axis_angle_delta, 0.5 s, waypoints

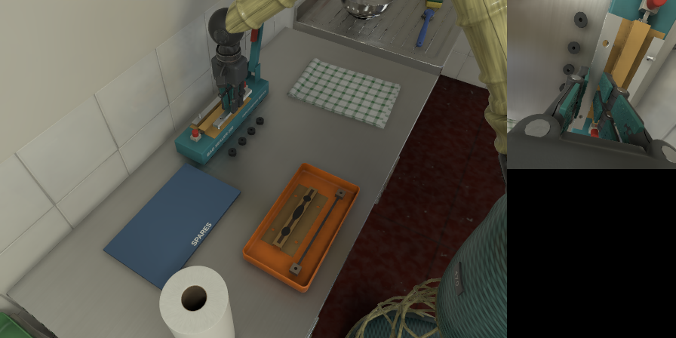R 768 -411 117, -1 0 -100, 95 -31 -1, 18. Base. Camera 520 365 832, 15 -60 -78, -97 -23 -1

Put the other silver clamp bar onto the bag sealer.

position: 1.2 -0.4 -0.4; rotation: -0.34 -0.94 -0.08 0.4; gripper: 1.3
base: 0.0 0.0 0.0
